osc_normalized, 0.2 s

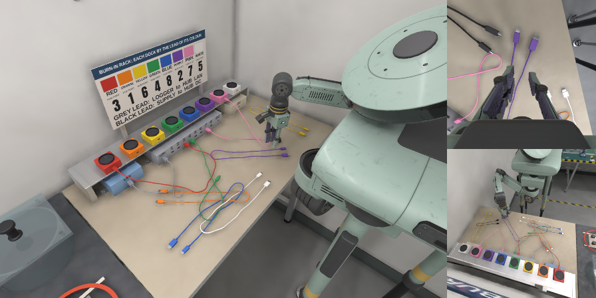R 481 -182 928, 1 0 -100, -88 47 0, 28. Base. Camera 123 525 1582, 49 -56 -67, -76 -66 -1

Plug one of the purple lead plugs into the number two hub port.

[-0.092, -0.049, -0.010, -0.013, 0.003, -0.211, 0.53, 0.000, 0.000, 0.000]
